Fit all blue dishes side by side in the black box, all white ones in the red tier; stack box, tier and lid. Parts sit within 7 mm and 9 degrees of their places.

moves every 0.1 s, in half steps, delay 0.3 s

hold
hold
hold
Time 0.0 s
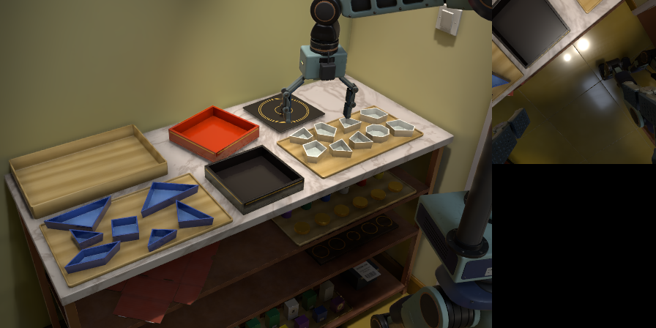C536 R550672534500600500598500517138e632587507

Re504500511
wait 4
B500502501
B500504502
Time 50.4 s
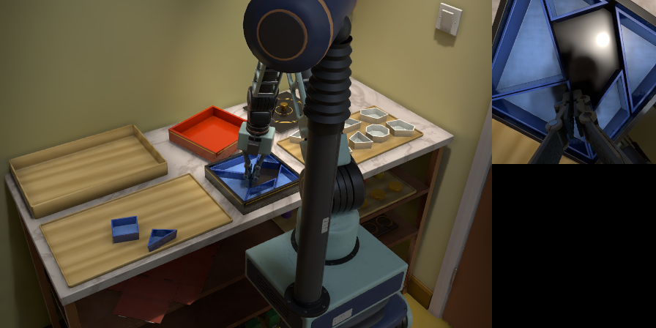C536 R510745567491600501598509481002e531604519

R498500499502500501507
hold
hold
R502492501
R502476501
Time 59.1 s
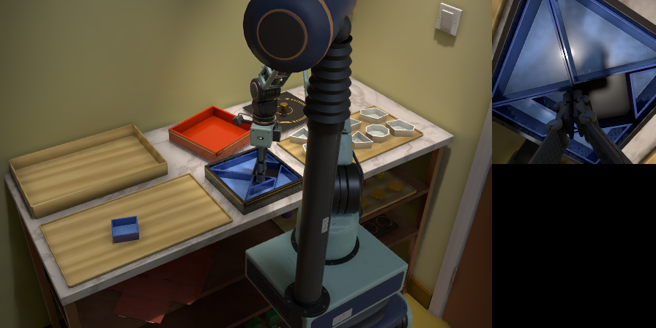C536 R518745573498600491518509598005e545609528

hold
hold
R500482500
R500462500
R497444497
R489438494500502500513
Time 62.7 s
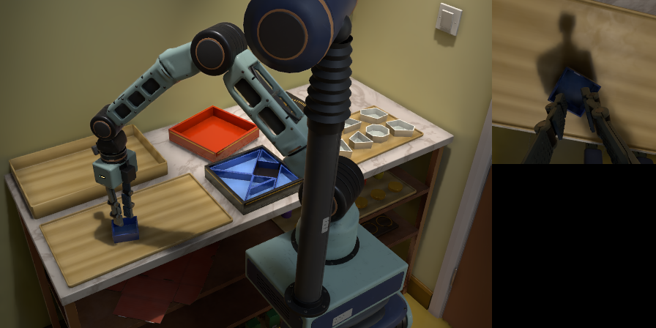C536 R426737517500600500550500586026e492613498

R500524500
R500516500
R500510500500498500519
hold
R500502500500500500500
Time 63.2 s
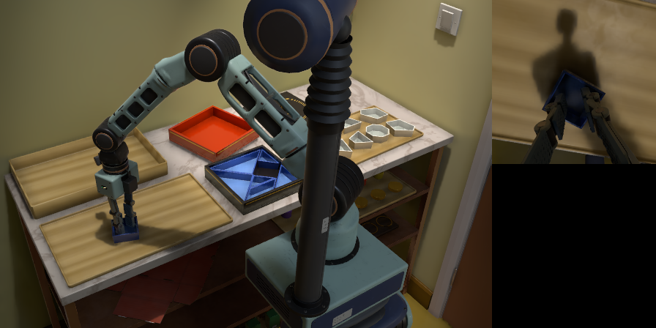C536 R426745518501600500551500586026e489617500

hold
hold
hold
hold
hold
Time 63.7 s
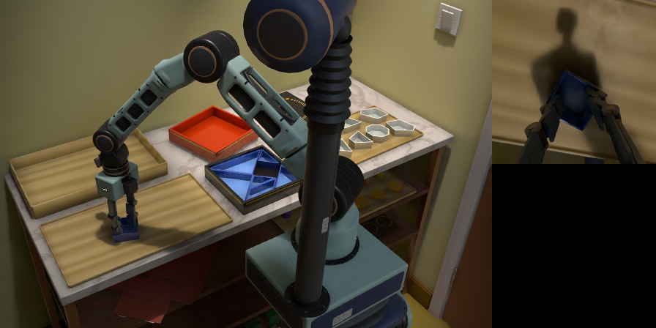C536 R426746518501600500551500586044e488617500

R500492500e506496505
R502482501e512492505
R512468507500502500500
R524456515500504500500
R540446527500506500500
R555446540500508500500
R573458550500510500500
R585472557498510499500
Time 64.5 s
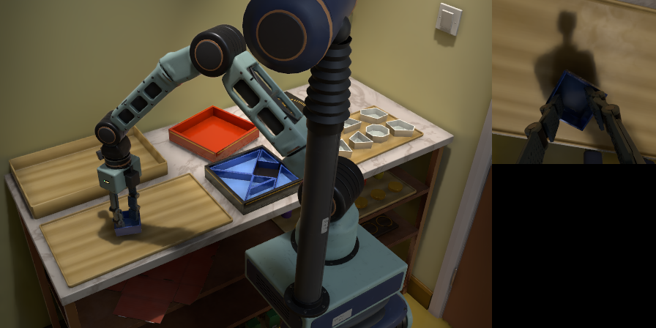C536 R429739519500600500552500585044e493613500

R588488560498510499500
R587496561500512500500
R590500564501512498500
R590500564501512498500
R590500561498512499500
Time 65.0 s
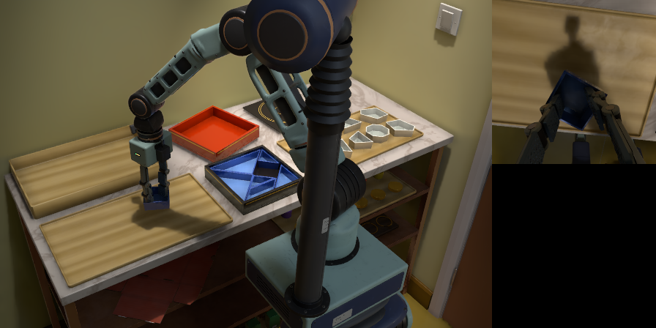C536 R449730533500600499559501581044e508603503

R590498561498512499500
R593500564501512498500
R590502561501512498500
R590500561501512498500
R588502563501512498500
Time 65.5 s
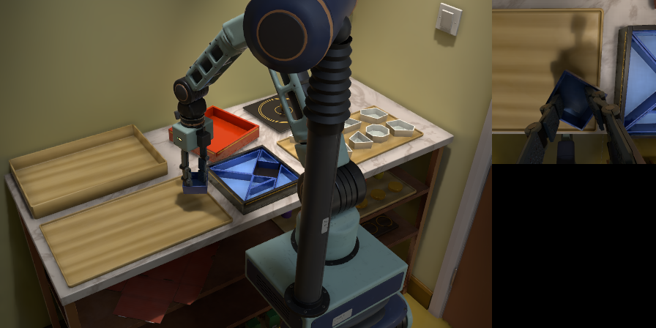C536 R474730550500600499568501573044e520600507

R593504564500512500500
R590506561500512500500
R587508561501512498500
R581510556501510498500
R570508547501510498500
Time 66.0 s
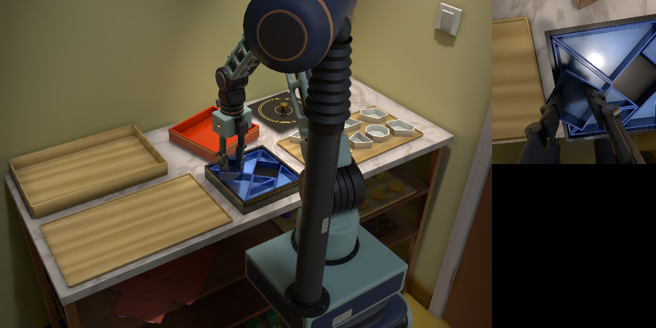C536 R499730567500600499576501565044e531600513

R558506537500508500500
R536502525500504500500
R521502515501504498500
R508500506501502498500
hold
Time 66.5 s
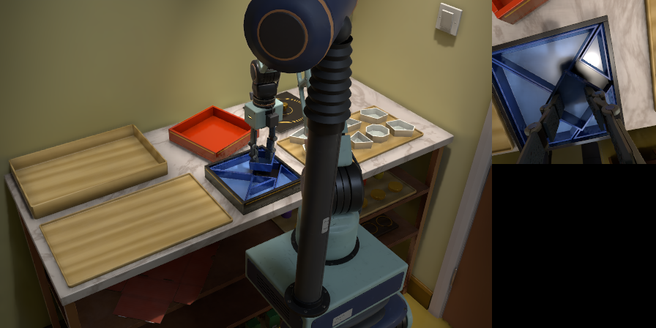C536 R519732581500600499582501557044e539603520

R500500500
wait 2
R498506499
R498512499501500498500
R500516500
R500518500
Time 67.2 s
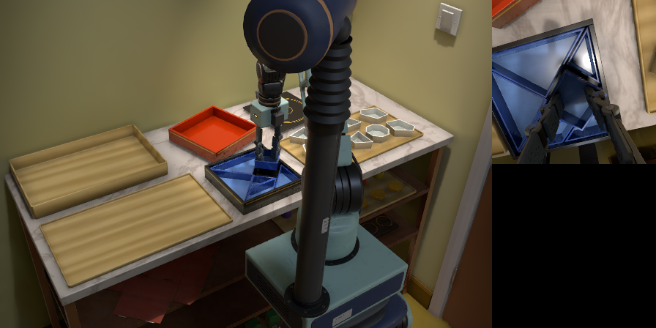C536 R522733583500600499583500556044e539604521

R500522500
R501524498
R500524497
R501524496
R501522496
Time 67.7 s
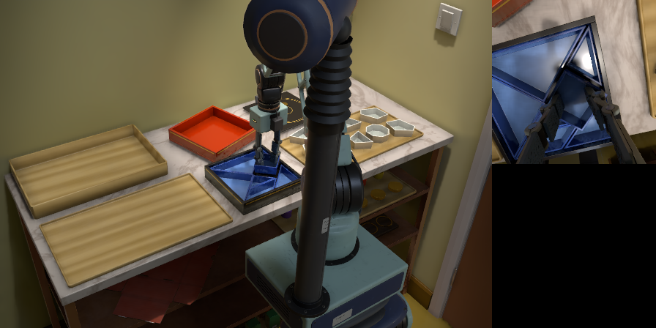C536 R522738583501600500583499556044e538606524

R500516500
R500512500
R500508500
hold
hold
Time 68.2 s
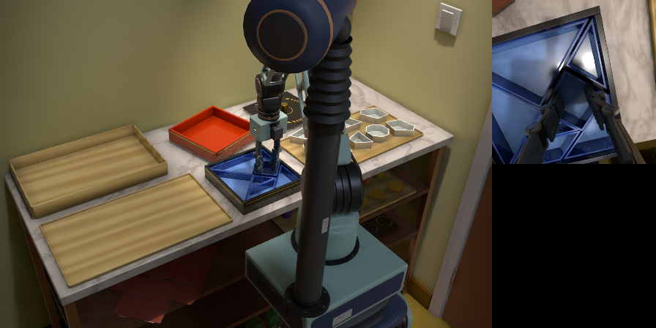C536 R522744583501600500583499556044e538609527

R500500500
hold
R500500500500500500490
R500500500500500500490
R500500500500500500490
R500500500500500500491
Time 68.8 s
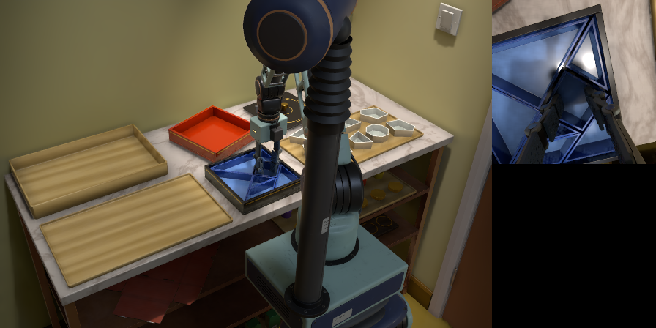C536 R522745583501600500583499556044e537609527

hold
hold
R500498500
R500484500
R500464500500502500500
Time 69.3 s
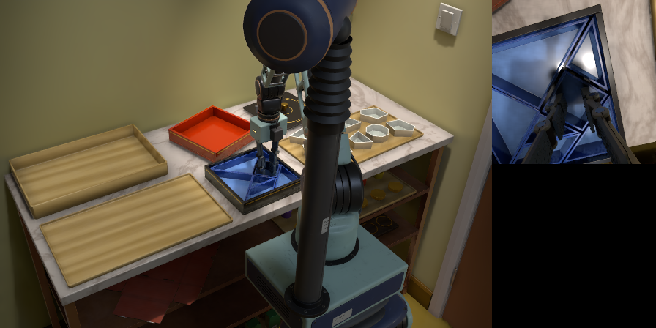C536 R522745583501600500583499556026e537609527

R497440503500504500500
R493424512500510500496
R483438527499526502500
R473464545499544502500
R464488559499558502500
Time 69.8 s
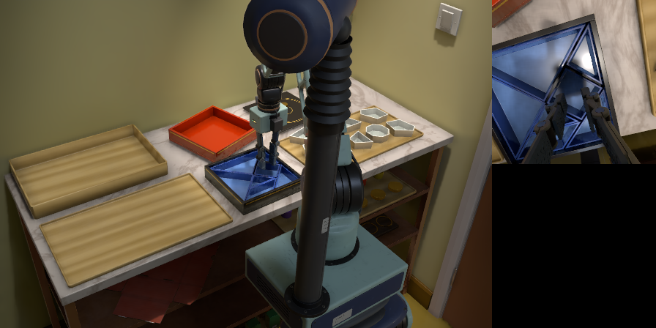C536 R522735583501600500584499554026e538605523

R459498565500564503500
R460502568500566503500
R460502568500566503500
R458504566500566503500
R458508566503566503500
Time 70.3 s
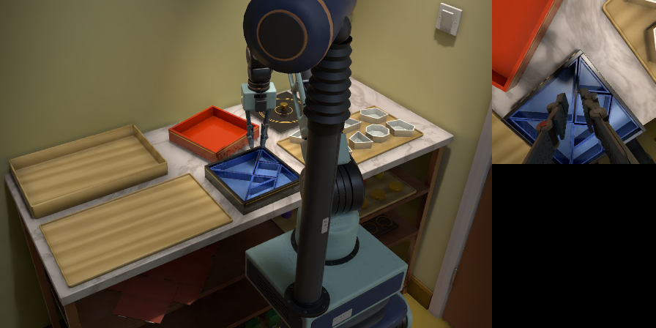C536 R513727597499600499600501508022e532609525

R462512562503562503500
R464512559503558503500
R474510544502542501500
R485506524502524501500
hold
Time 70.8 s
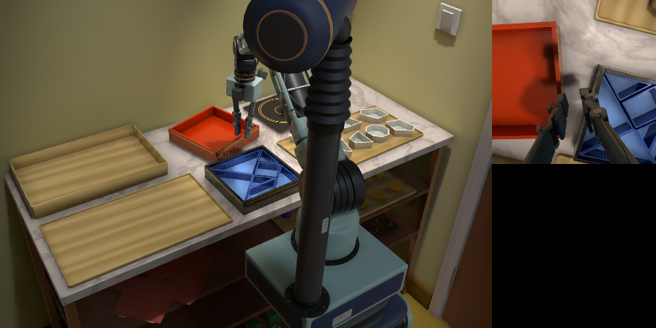C536 R502729615497600501586503449022e523624535

hold
hold
R501512498
R501524496
R501536496
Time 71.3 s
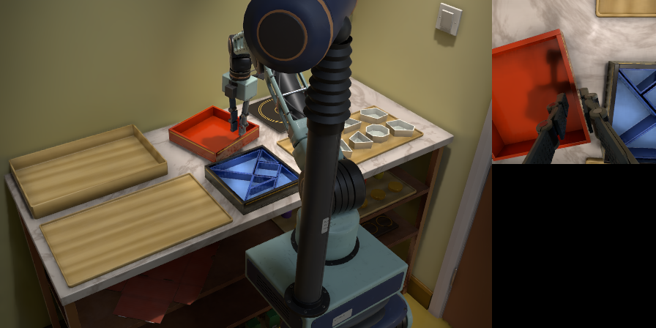C536 R499730620497600502577504436022e520631538

R500540497
R500540500
R502530501
R502520501
R501514498
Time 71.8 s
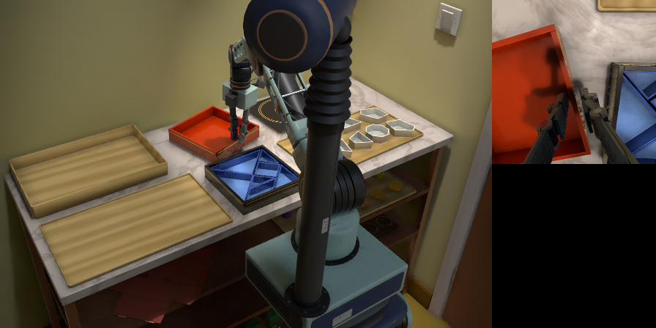C536 R499739619497600502577504436022e519633539

hold
hold
hold
R500500500500500500478
hold
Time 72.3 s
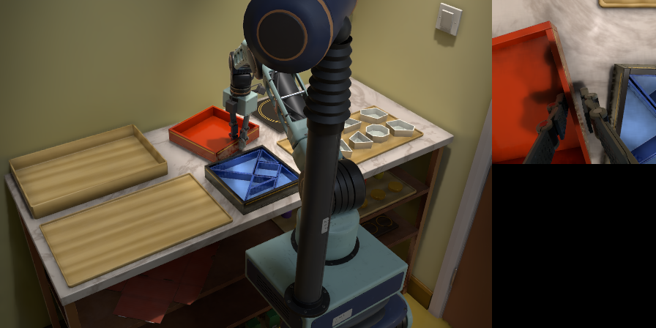C536 R499743619497600502577504436022e519635541

hold
hold
hold
hold
hold
hold
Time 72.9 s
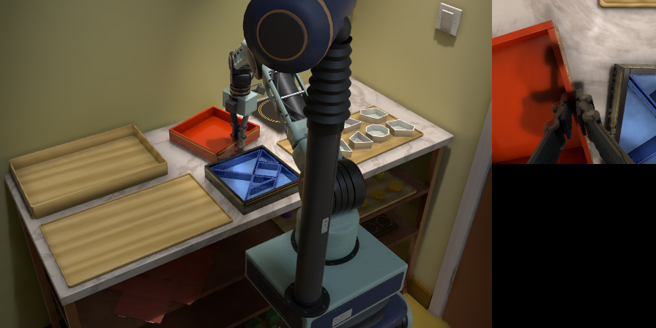C536 R499743619497600501577503436008e519635541

hold
hold
R500484500
R500464500
R501436496503502503500
R507418482503504503500
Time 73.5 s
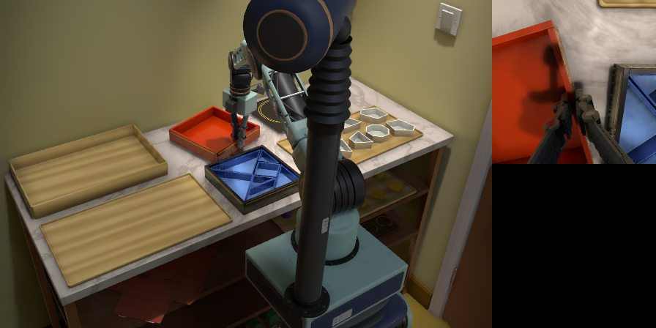C536 R499743619497600501577503436007e519636541

R519428456503506503500
R529452433503508503500
R538478417500510503500
R540492408499512502500
R541498404499512502500
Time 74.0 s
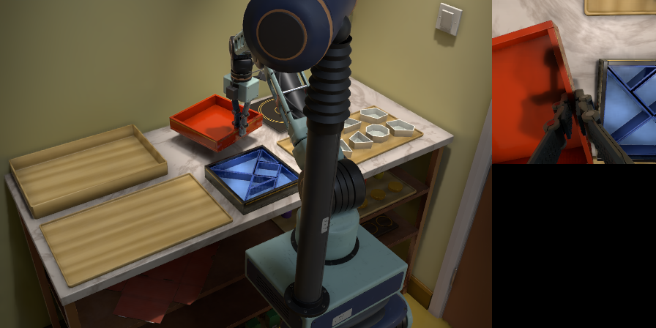C536 R502728614498600502575503434007e520623534

R541496404502510501500
R541496407502510501500
R540496408499512502500
R541500407499512502500
R540504408502510501500
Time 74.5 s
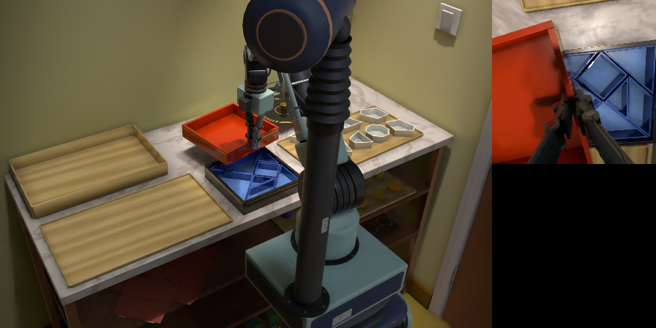C536 R512726589498600503568503427007e525605517

R538508410502510501500
R533508419499510502500
R524506442499508502500
R516504464502504501500
R507500485
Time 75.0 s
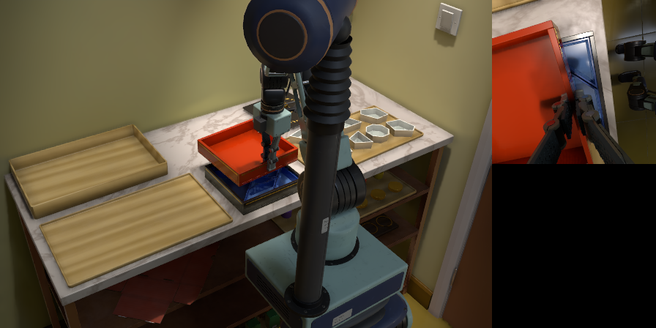C536 R523728563498600503559503419007e531594502

hold
hold
hold
R497500500
R496504499
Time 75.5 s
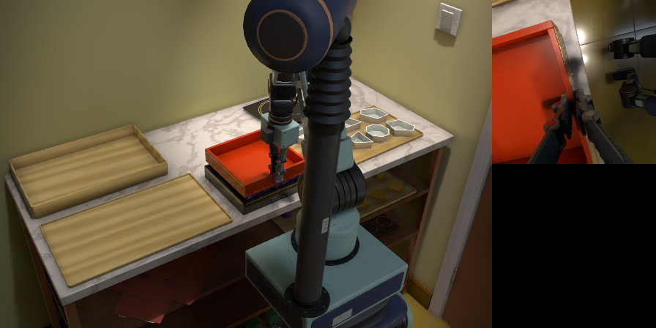C536 R527729554499600502556502417007e533591498

R497508500
R499508502
R500508500
R500508500
R500508500
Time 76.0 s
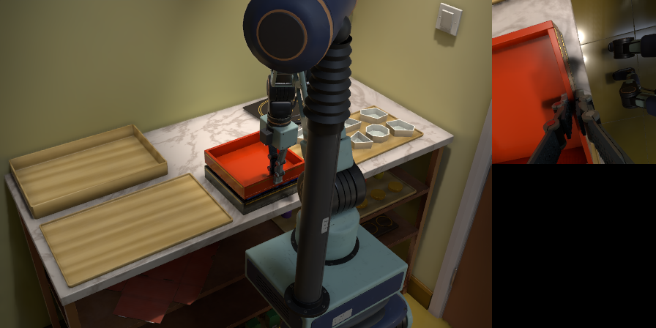C536 R527731554499600502556502417007e533592499

R500506500
hold
hold
hold
hold
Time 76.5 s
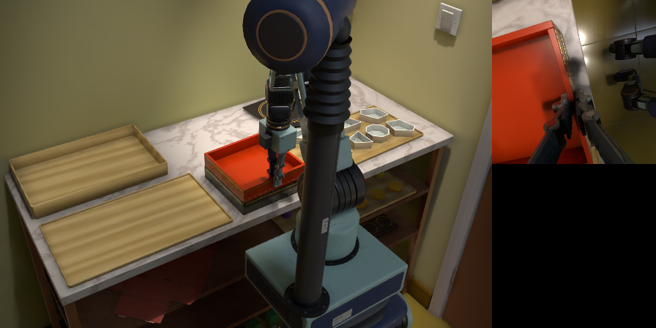C536 R526733554499600503556502417007e531593501

R500502500500500500515
hold
R500500500
hold
hold
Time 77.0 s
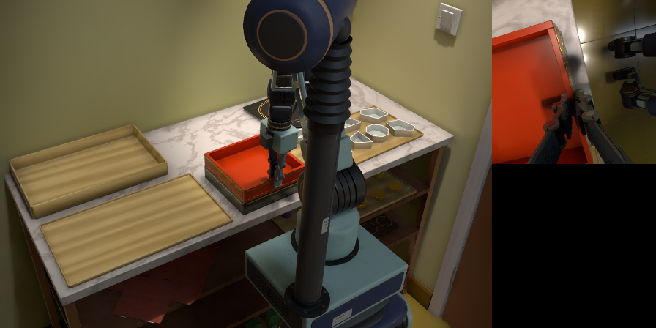C536 R527734554498600501556502417008e532593502

hold
R500492500
R500474500
R500454500
R502438501
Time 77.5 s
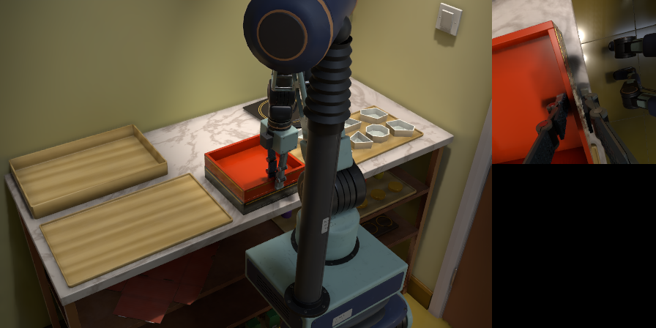C536 R527734554498600501556502417023e532593502

R502444501
R500468500
R500490500
hold
hold
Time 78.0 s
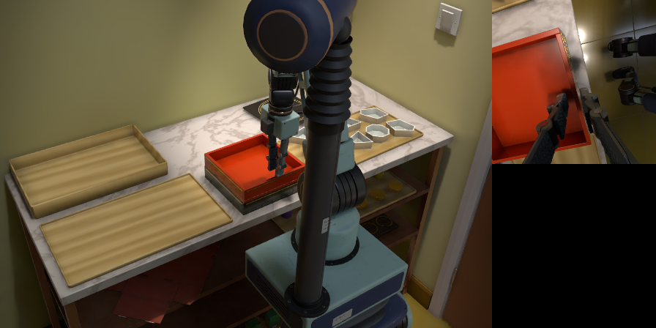C536 R527722554498600502556503417023e536589493

B500499500
B500497500
B500493500
B500490500
B500486500
B500483500
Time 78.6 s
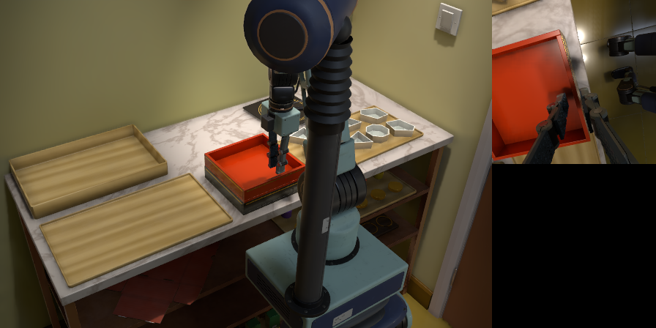C536 R527720555498600501556502417023e537589492

B499480500
B499477500
B500474500
B500471500
B500469500
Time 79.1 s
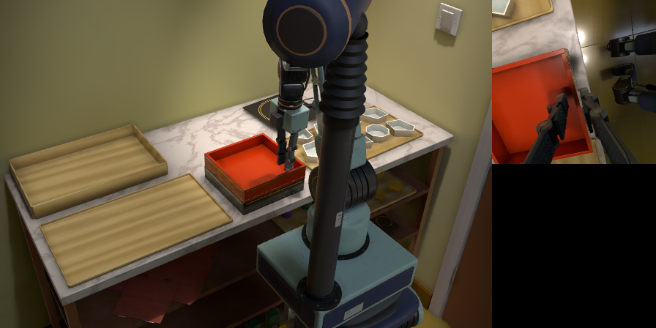C536 R534720559498600501556502417023e544589497

B500468500
B500466500
B499464500
B499463501
B499463501
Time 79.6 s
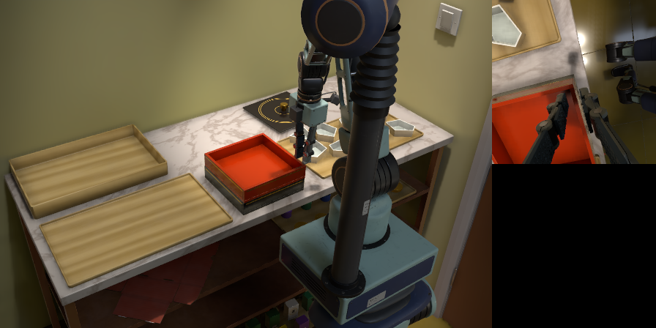C536 R548720568498600501556502417023e557589505

B500463500
B500462500
B500461500
B499463500
B499463500
